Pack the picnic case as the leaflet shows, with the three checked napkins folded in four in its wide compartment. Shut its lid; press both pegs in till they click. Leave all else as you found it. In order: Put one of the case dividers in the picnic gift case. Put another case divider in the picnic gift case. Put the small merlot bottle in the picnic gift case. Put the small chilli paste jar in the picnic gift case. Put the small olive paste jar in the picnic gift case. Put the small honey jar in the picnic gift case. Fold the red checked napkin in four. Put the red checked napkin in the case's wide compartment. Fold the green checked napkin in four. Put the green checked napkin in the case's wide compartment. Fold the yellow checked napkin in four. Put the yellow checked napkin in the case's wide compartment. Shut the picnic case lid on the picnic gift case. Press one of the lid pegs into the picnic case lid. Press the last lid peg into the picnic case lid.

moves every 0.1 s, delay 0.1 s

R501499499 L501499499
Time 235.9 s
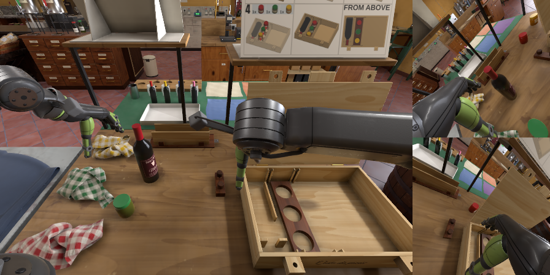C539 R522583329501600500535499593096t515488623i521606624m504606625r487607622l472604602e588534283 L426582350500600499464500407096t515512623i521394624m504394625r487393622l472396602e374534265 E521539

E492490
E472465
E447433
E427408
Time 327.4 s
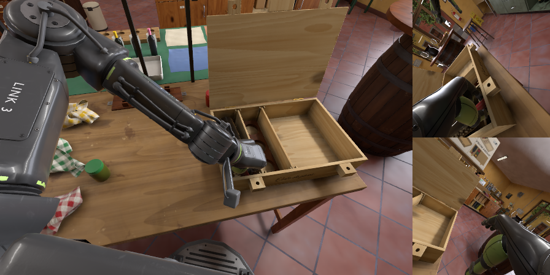C552 R624573309502590543505457590096t515488623i521606624m504606625r487607622l472604602e622580204 L524615311496598517402500480008t515469624i515437625m507455563r490457556l478459551e439531324 E510552

L498502501
L499502501
L499502501
L499502501
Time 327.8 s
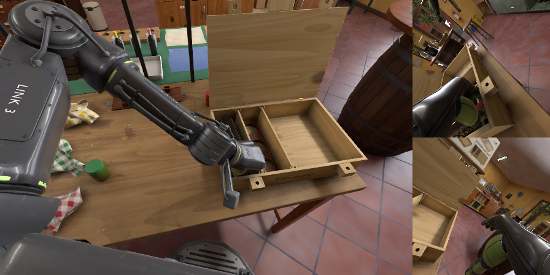C552 R624573309502590543505457590096t515488623i521606624m504606625r487607622l472604602e622580204 L524617311496598517402500480008t515469624i515437625m507455563r490457556l478459551e439533324 E510552

L499503501
L499503501
hold
hold
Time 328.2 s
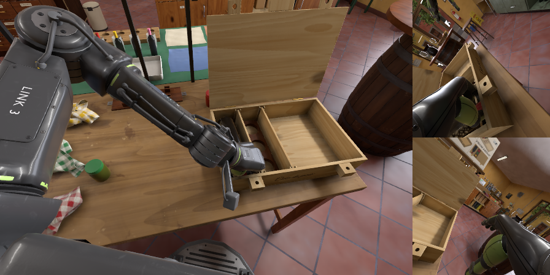C552 R624573309502590543505457590096t515488623i521606624m504606625r487607622l472604602e622580204 L524618311496598517402500480008t515469624i515437625m507455563r490457556l478459551e439534325 E510552

L499499500
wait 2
Lt501483494i503518494
Lt501500500i500501500
Lt500502500i500498500
Lt500503500i500496500
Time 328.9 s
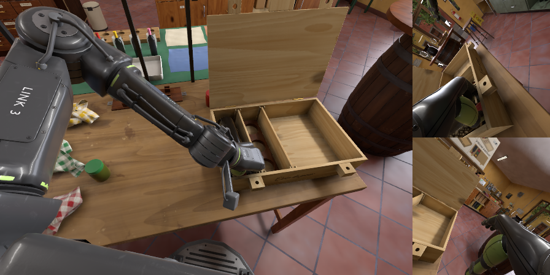C552 R624573309502590543505457590096t515488623i521606624m504606625r487607622l472604602e622580203 L524618311496598517402500480011t515471624i515436625m507455563r490457556l478459551e439535325 E510552

Lt500504500m500500501
Li500498500m500500502r500501502l500501502
Lm500501504
Lt500501500m500501503
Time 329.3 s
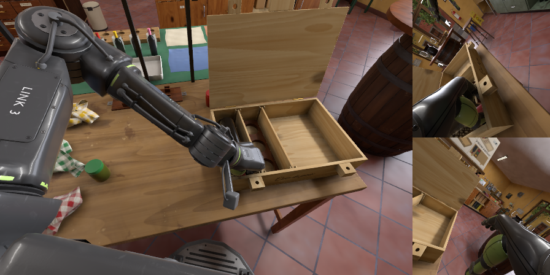C552 R624573309502590543505457590096t515488623i521606624m504606625r487607622l472604602e622580203 L524618311496598517402500479016t515475624i515433625m507455564r490457557l478459552e439534325 E510552

Lr500501502l501500501
hold
Lr500500501
Li500501500
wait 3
L499500500
hold
L499500500m500500502r500501502l500501502
Li500499500m500499504r500500502l500502503
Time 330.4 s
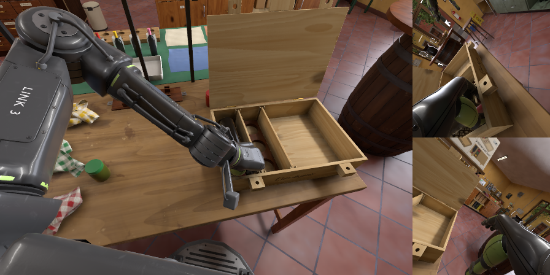C552 R624573309502590543505457590096t515488623i521606624m504606625r487607622l472604602e622580203 L524618311496599517402500480015t515475624i515433625m507456566r490458559l479459553e439535325 E510552

Lt500499500r500500502
L499498500m500499504r500500502l501501503
L499495500r500500502
L499491499r500500502
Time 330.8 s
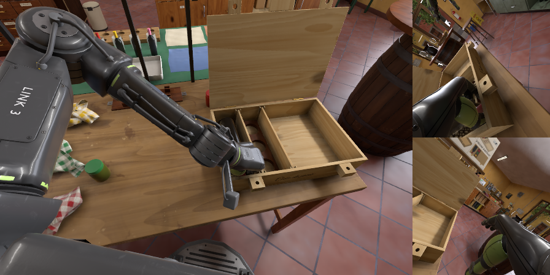C552 R624573309502590543505457590096t515488623i521606624m504606625r487607622l472604602e622580203 L524618311496599517402500480016t515474624i515432625m507456570r490459562l479461556e439535325 E510552

L499489499m500500502r500500502l500500501
L499488500l500500501
L499488499r500500502
L499489499m499501501r500501501l500499501e502487496
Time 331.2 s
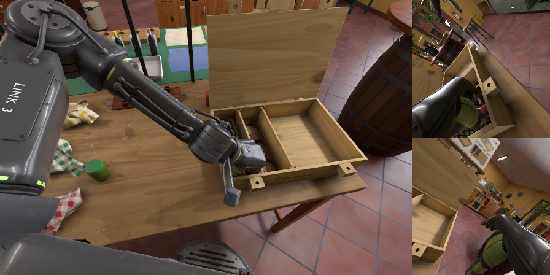C552 R624573309502590543505457590096t515488623i521606624m504606625r487607622l472604602e622580203 L524614311496598517402500480015t515474624i515432625m507456573r490459564l479462558e438531324 E510552

L499489499r500501501e502487496
L499489499r500501501
L499488500
L499490500
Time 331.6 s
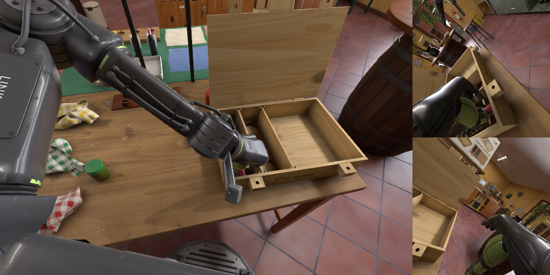C552 R624573309502590543505457590096t515488623i521606624m504606625r487607622l472604602e622580204 L524610311496598517402500479015t515474624i515432625m506457574r490460566l479461559e438526322 E510552

L499494500
hold
L499499500
hold
L498498499t500507500i500494500
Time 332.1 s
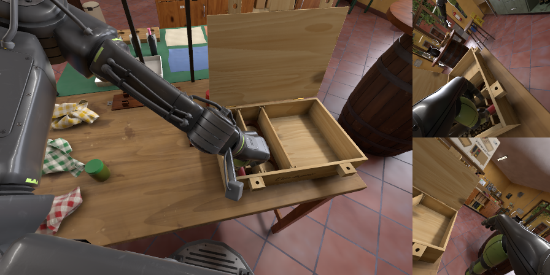C552 R624573309502590543505457590096t515488623i521606624m504606625r487607622l472604602e622580203 L524607311496598517402500480015t515474624i515432625m506457574r490460566l479461559e438524322 E510552

L497491500t500512500i500489500
L496483502
L493474504
L489469506500499500500
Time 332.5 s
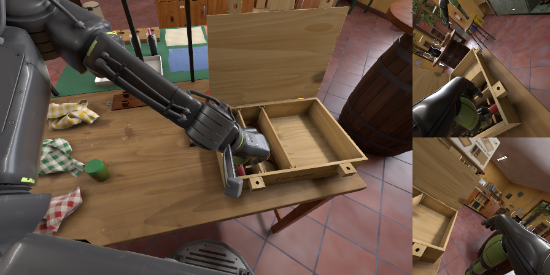C552 R624573309502590543505457590096t515488623i521606624m504606625r487607622l472604602e622580203 L524604312496598517402500479029t515484624i515423625m506457574r490460566l479461559e436521320 E510552

L482467509499495500500e478473482
L476468513498492499500e471477480
L471472516497489499500
L467477518497487499500
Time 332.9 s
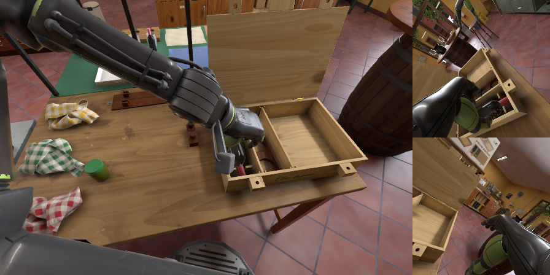C552 R624573309502590543505457590096t515488623i521606624m504606625r487607622l472604602e622580204 L517590316496599516404500473032t515486624i515421625m506457574r490460566l479461559e426510313 E510552

L464481519497488499500
L464486518497489499500
L467490517498490500500e470502484
L472494514498492500500e477503487
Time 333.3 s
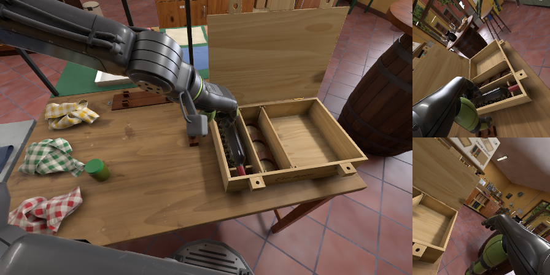C552 R624573309502590543505457590096t515488623i521606624m504606625r487607622l472604602e623580204 L502582324496599510410500456032t515486624i515421625m506457574r490460566l479461559e409510305 E510552

L478497511499494500500e482505491
L484499508499496500500e487505494
L491499504
hold
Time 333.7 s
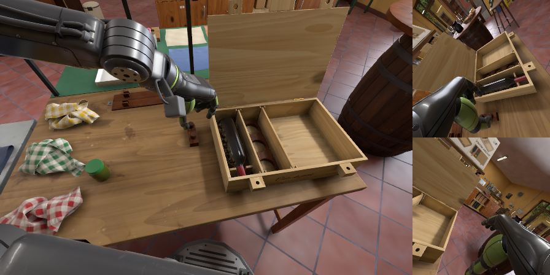C552 R624573309502590543505457590096t515488623i521606624m504606625r487607622l472604602e623580203 L492581328495600507415500447032t515486624i515421625m506457574r490460566l479461559e401512301 E510552

hold
hold
hold
hold
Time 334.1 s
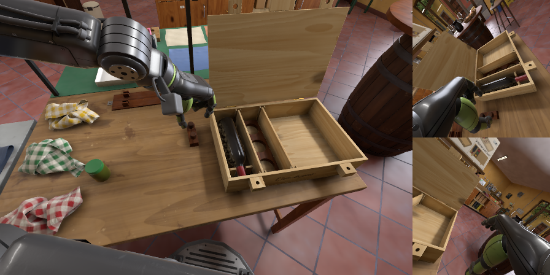C552 R624573309502590543505457590096t515488623i521606624m504606625r487607622l472604602e623580203 L492580329495600507415499447032t515486624i515421625m506457574r490460566l479461559e400512300 E510552

L499500500t500503501i500496501m500500504
Lt500511502i503487502m500498521
Lt500519500i505482501m499477542
Lt500521498i506479498m500445544
Lt500515497i506486497m500447528
